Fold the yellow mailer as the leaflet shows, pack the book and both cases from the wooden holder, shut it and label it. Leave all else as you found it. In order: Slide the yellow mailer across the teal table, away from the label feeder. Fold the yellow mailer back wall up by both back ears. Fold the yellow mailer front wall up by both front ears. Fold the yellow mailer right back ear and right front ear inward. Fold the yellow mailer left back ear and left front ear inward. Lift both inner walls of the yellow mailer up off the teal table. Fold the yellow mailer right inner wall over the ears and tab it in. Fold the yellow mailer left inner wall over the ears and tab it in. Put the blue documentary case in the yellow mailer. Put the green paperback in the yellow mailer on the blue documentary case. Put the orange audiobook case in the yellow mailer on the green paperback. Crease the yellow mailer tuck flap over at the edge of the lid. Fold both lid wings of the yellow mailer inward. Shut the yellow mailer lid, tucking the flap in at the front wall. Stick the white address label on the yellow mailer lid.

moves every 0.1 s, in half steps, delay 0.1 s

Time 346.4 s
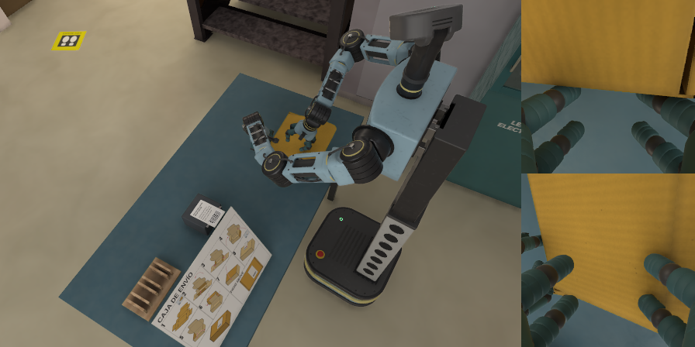C558 R528803477470594517581535452052t518467631i519534632m481533631r481467631e582730530 L494823490516595527452531418040t518528631i519472631m481472631r481528631e509747406

hold
hold
R507496499t500494500i500505499m500506500r500494500 Lt500506500i500494500m500493500r500507500
R512494496t500482500i500517499m500518500r500482500 L500498500t500515500i500485500m500485500r500515500
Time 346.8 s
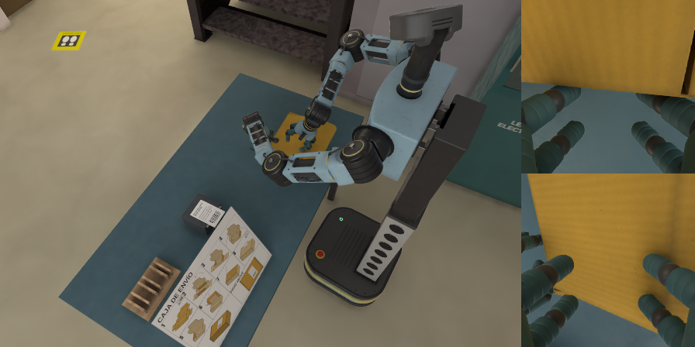C558 R529803477470594517581535452053t518465631i519535631m481534631r481466631e582730530 L494823490516595527452531418042t518529631i519471631m481471631r481529631e509747406

R519490495t500476500i500524500m500524500r500476500 L500500500500498500500
R525490493501500498500t500482500i500525499m500520500 L501500503m500490500
R526494493500500496500i500515499m500515499 Lt500503500
R529498492498498495500i500504499m500506499 L501500503500498500500
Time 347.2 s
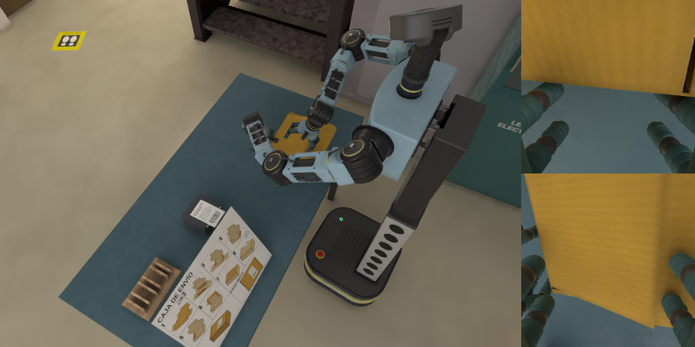C558 R532801476471594517581534452101t518443631i519559631m481557632r481444631e583730531 L494823491516595527453531418069t518543631i519458631m481458631r481542631e509747407

R527504492498498495500i500499500m500502500 L501500503500496500500
R529508492497498492500m500499500
R529510492497498492500m500499500 L502500501
R529510492497498492500 L502500501500498500500
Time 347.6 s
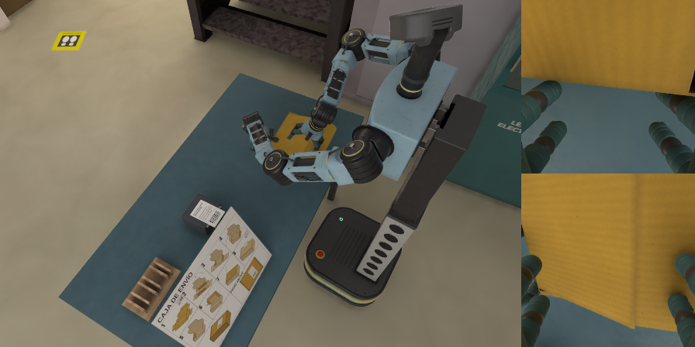C558 R536802475473595516583531453101t518442631i519559631m481558631r481442631e584730532 L493823491515595527454531417070t518543631i519457631m481457631r481542631e510747407

R528510490497498492500 L502502501
R528510490495498491500 L502500501500498500500
R528510490495496491500
R529510492495496491500 L503500499
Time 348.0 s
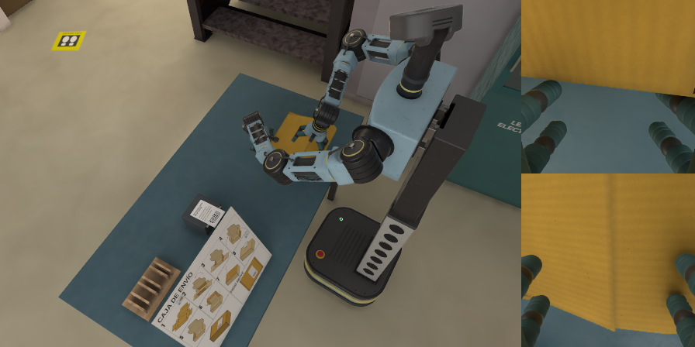C558 R540804473478597512585525453101t518442631i519559631m481557631r481442631e585732532 L493824491515595527455531416070t518543631i519457631m481457631r481542631e510748408

R526512493497498492500
R526514493497498492500m500501499 L505500498
R519518495m500502499
R514522497
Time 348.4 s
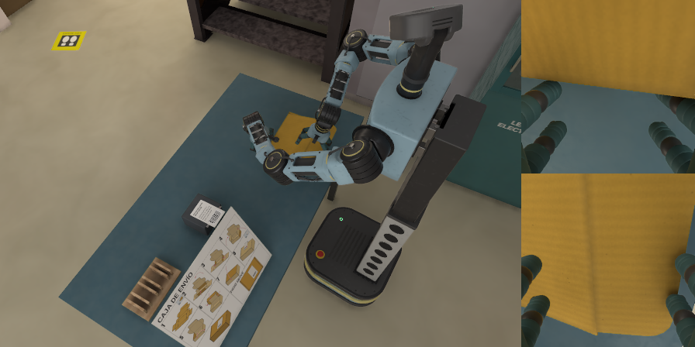C558 R544806472482598510586521454100t518442631i519558631m481557631r481442631e586733533 L494824491515595527455531416070t518543631i519457631m481457631r481542631e510748408

R507522499
R503520499m500501500
R501514498
R500506500500500500500
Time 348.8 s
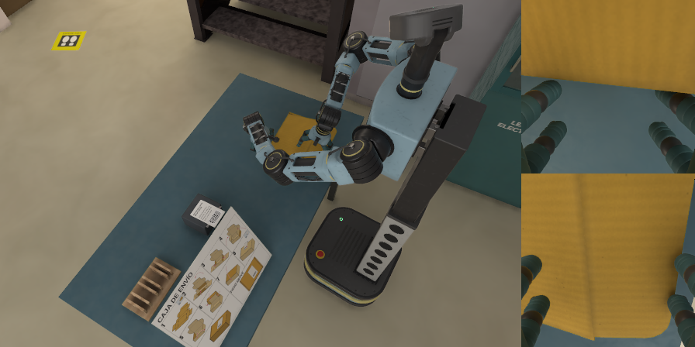C558 R545810472483598510586520454100t518442631i519558631m481558631r481442631e587734532 L494824491515595527455531416070t518543631i519457631m481457631r481542631e510748408

hold
hold
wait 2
R506498496499498497500 L501498498502498501500
R509496495499496497500 L501498496
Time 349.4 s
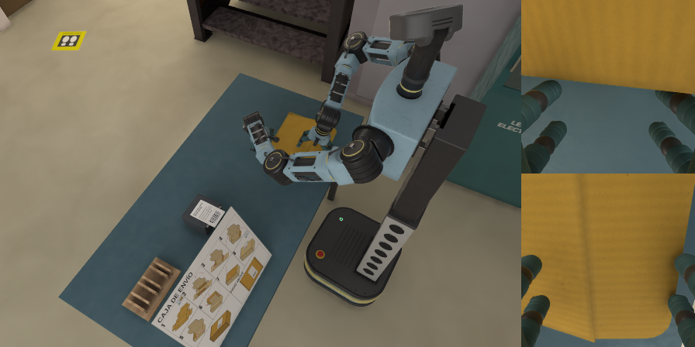C558 R545810472483598510587520454100t518442631i519558631m481558631r481442631e587734532 L494824491515595527455531416070t518543631i519457631m481457631r481542631e510748408

R514498497498494495500 L504498495500496500500
R518504499498494495500 L505498493500496500500
R515510500
R511514500 L505498493500496500500
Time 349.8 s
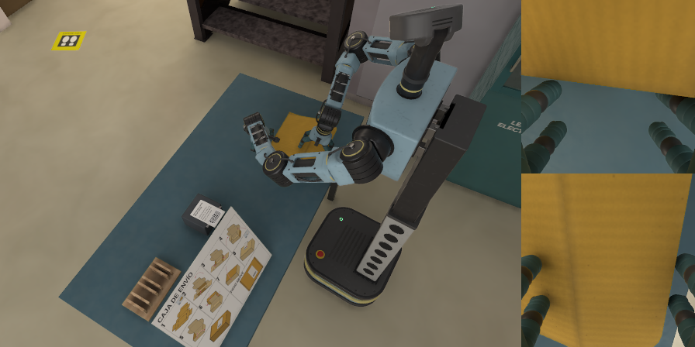C558 R547810472485599508588517457101t518442631i519558631m481558631r481442631e588734533 L494824491514595528457531415070t518543631i519457631m481457631r481542631e510748406

R504512501
R499508502 L504500495
R497504503
R495500502
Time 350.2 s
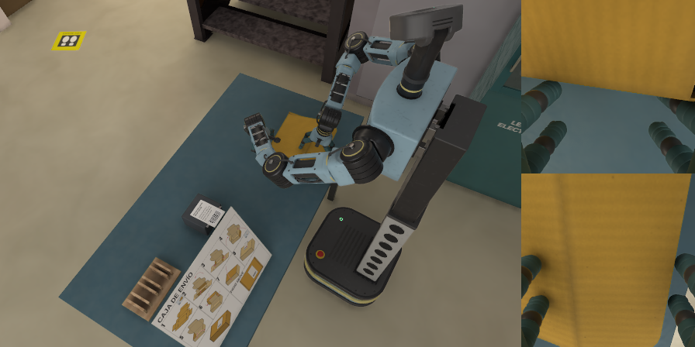C558 R547812472485599508589517457100t518442631i519558631m481558631r481442631e588735533 L494824490514595528458531415070t518543631i519457631m481457631r481542631e509748405

R494498504502500505500 L503498499
R494494504504500510500
R494492504507500514500
R492490503507500514500
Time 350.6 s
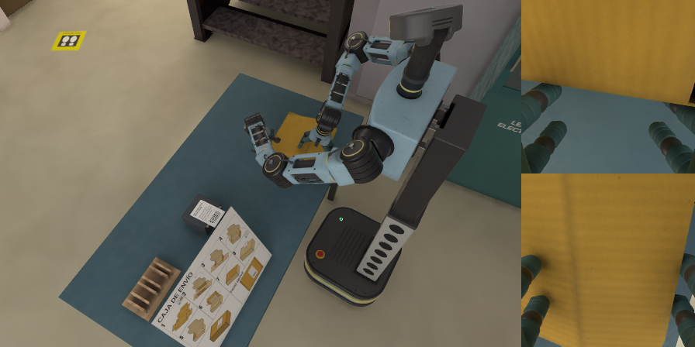C558 R546811473482598509588520457101t518442631i519559631m481558631r481442631e588735533 L494824490514595528458531415070t518543631i519457631m481457631r481542631e509748405

R490490504507500514500
R488492504506500513500
R490494503504500510500i500498501m500498501
Ri500497501
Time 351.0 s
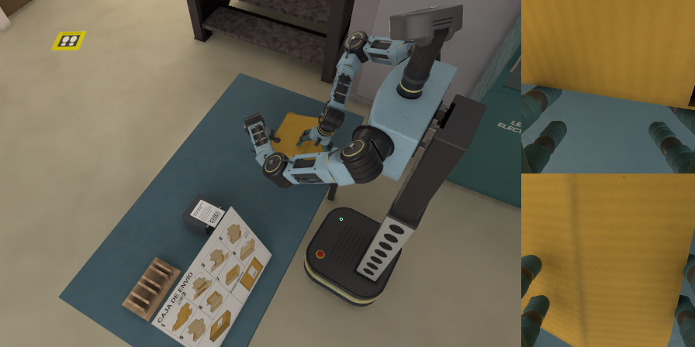C558 R544810474475596513586528458103t518442631i519561630m481561630r481442631e588734533 L494824490514595528458531415070t518543631i519457631m481457631r481542631e509748405

Ri500496501m500496501
Ri500495501
Ri500494501m500495501
hold
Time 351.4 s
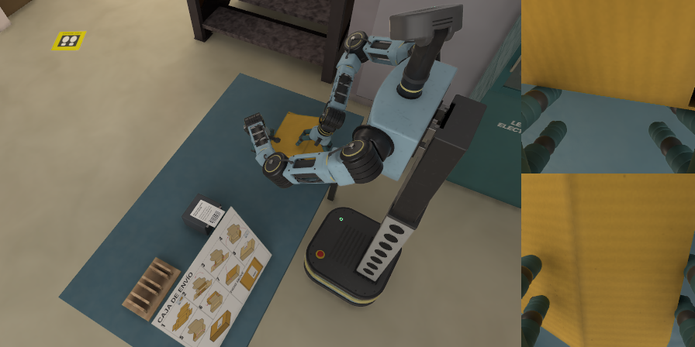C558 R544810474474596513586529458102t518442631i519560630m481560630r481442631e587734533 L494824490514595528458531415070t518543631i519457631m481457631r481542631e509748405

Ri500494502m500495502
hold
Li500500499
Rm500496501
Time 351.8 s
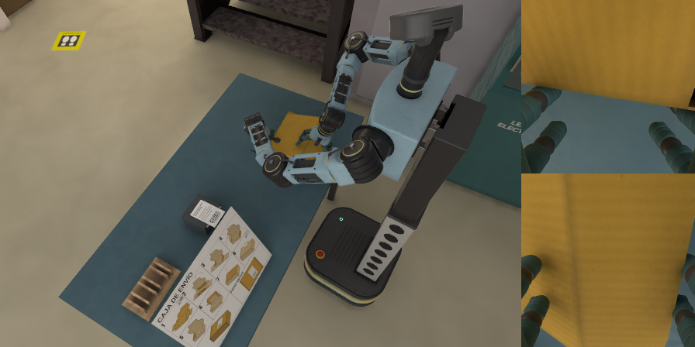C558 R544810474474596513586529458100t518442631i519558631m481558631r481442631e587734533 L494824490514595528458531415070t518543631i519457631m481457631r481542631e509748405

Ri500495501 Lt501499500
R500500500 Lt501499501
R505500498501502498500
R510500496500504496500
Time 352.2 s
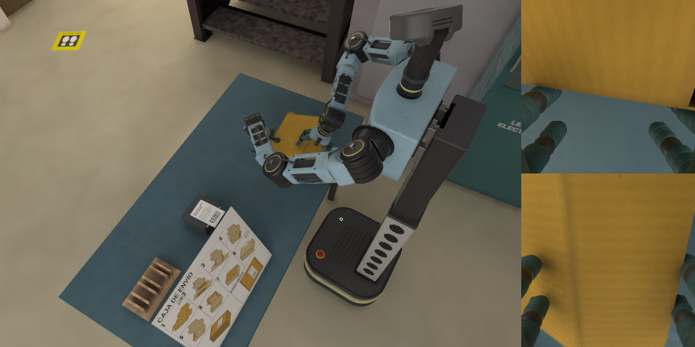C558 R544810474474596513586529458100t518442631i519557631m481557632r481442631e587734533 L494824490514595528458531415070t519543631i519457631m481457631r481542631e509748405

R511496494497504492500 Li500499500
R509492495492502488500m500498500
R503490497490500483500i500499500m500500499 Lt500499500i500500501
R500490500489500480500i500501500m500502499
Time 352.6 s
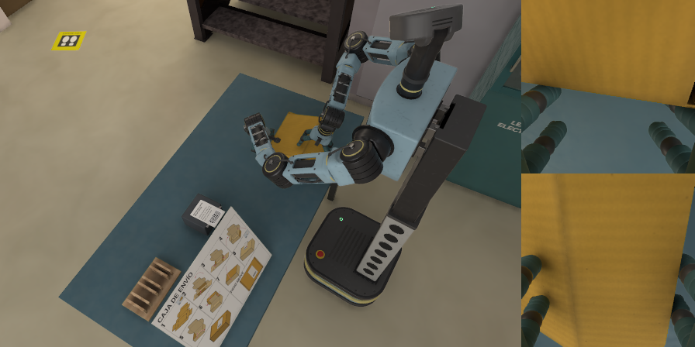C558 R545809473480597511587523456097t518442631i519555632m481555632r481442631e588734533 L494824490514595528458531415070t519543632i519457631m481457631r481542631e509748405

R497492503i500503500 Lt500499499
R494494504i500503499m500502500
R494496504500500500500
R492496503502500505500i500501499m500501500
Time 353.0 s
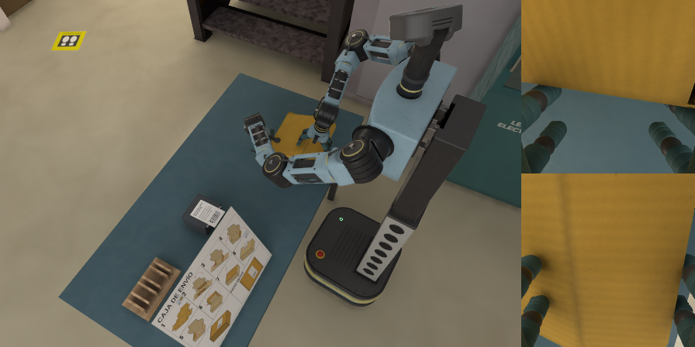C558 R545808474486599508588516455100t518442631i519558631m481558631r481442631e588733534 L494824490514595528458531415069t519542631i519457631m481457631r481542631e509748405

R492496503505500509500
R490496504506500511500 Lt499500500
R487496506507500514500m500498501 Lt499501500
R484496507507500514500i500498501m500497501
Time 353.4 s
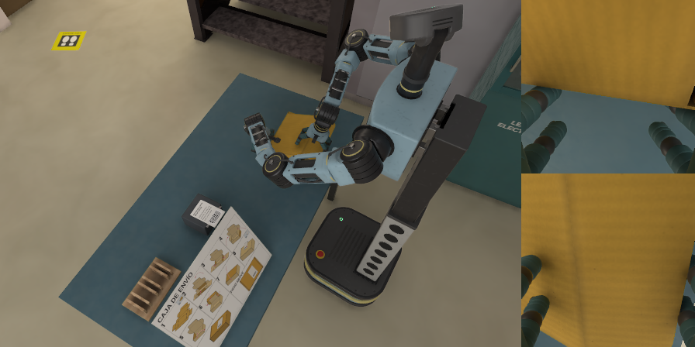C558 R543807474481598510587522456103t518442631i519561630m481561630r481442631e587733534 L494824490514595528458531415069t518542631i519457631m481457631r481542631e509748405

R484496508507500514500i500497501m500495501
R483496510507500514500i500496502
R486498507i500495502m500494502 Li500500499
Ri500494502m500493502 Lt501500500
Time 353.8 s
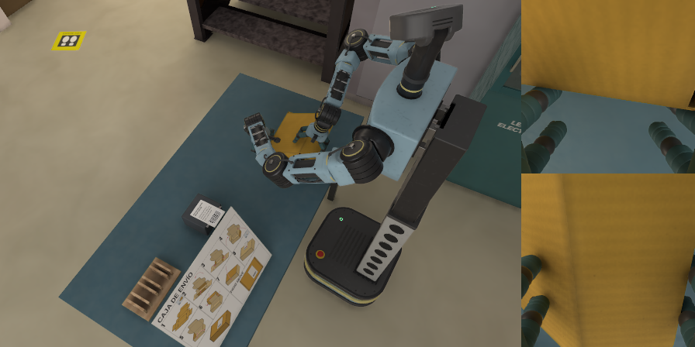C558 R540807476475596513586529457103t518442631i519561630m481561630r481442631e587732533 L494824490514595528458531415069t518543631i519457631m481457631r481542631e509748405

Li500499499
Ri500494502m500493502
Ri500494502m500492502 Li500499500
Ri500493502
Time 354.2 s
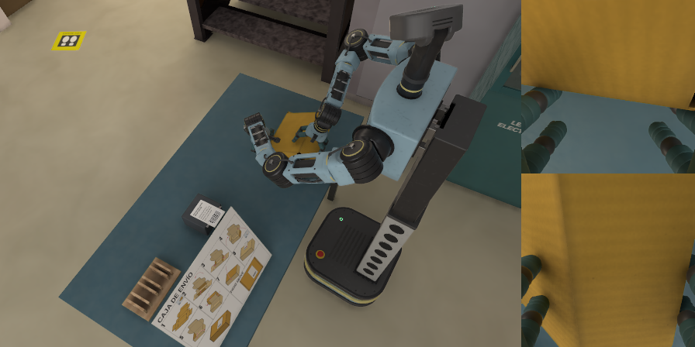C558 R540807476474595514585530457102t518442631i519560631m481560631r481442631e587732533 L494824490514595528458531415070t519543631i519457631m481457631r481542631e509748405

Rm500492502
Lt500500501
Rt500498500i500497501m500495502r500498500 Li500499500
R502498501498500495500t500497500m500496502r500497500
